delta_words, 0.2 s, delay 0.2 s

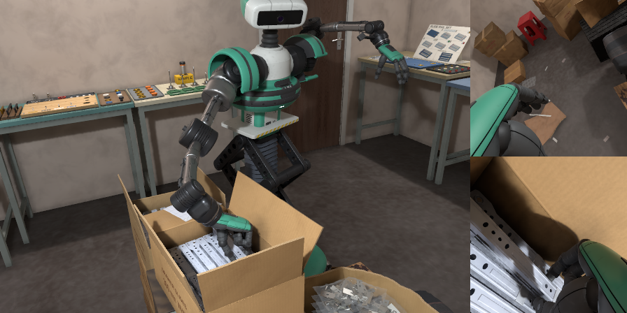R -23 618 794, 13 97 -21, 87 0 50, 10, tips 16 30 124, 15 66 125, 7 45 63, -10 43 56, -22 41 51. L 606 374 1571, -1 100 1, -56 -1 83, 96, tips 15 12 123, 21 -106 124, 4 -106 125, -13 -107 122, -28 -104 102. Base. Camera 1483, -2 40 92, 100 5 0

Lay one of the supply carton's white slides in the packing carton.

R left 1 up 7 near 1 tipaway 0 open 6t501495500i500502500m500500501r500500500l501500500 L near 1 B500500500
